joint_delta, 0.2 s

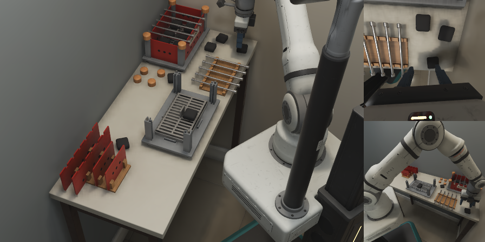R joints 24 46 92 0 43 -65, 600 -239 77, 0 0 -100, 65 -76 0, 56. Torso joints 545. Base. Camera -520 819 1271, 56 -39 -73, -57 -82 0

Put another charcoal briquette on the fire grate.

R514538456498503480500 B500500500
